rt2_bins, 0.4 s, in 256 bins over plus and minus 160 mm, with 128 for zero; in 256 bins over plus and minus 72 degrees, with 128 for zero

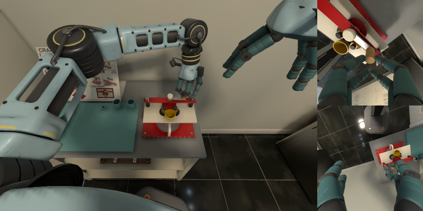R 403 -119 420, 0 0 -100, 0 100 0, 112, tips 19 -66 131, 19 66 131, -19 66 131, -19 -66 131. L 503 12 218, -13 -17 -98, 89 -46 -3, 18, tips 19 17 130, 19 -17 131, -19 -10 128, -19 10 128. Base. Camera 127 22 584, 60 19 -78, 30 -95 0

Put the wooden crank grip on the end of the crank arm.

0 128 128 128 128 128 128 0 128 128 128 128 128 128 128 128 128 128 128 128 128 128 128 128 128 128 190 128 136 129 128 118 130 128 122 129 128 134 129 128 128 128
